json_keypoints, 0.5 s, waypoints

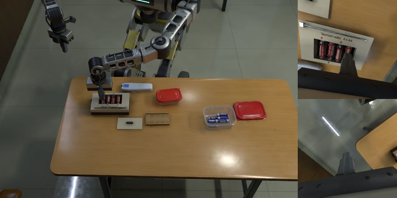R 379 -310 677, 0 0 -100, 11 99 0, 0. L 522 -46 578, 0 0 -100, 36 -93 0, 0. Base. Camera 1350 530 1755, -59 -24 -77, -36 93 -1
{"right": {"points": [379.7, -310.1, 796.9, 378.3, -320.2, 676.9, 380.4, -300.3, 676.8]}, "left": {"points": [521.6, -46.5, 697.9, 525.2, -55.5, 577.8, 518.0, -36.8, 577.9]}, "base": [0.0, 0.0, 0.000]}

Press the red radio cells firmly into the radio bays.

{"right": {"points": [379.5, -310.0, 796.7, 378.0, -320.4, 676.7, 380.2, -300.1, 676.7]}, "left": {"points": [521.1, -47.1, 685.6, 524.6, -56.1, 565.6, 517.4, -37.4, 565.6]}, "base": [-0.2, 0.0, 0.000]}
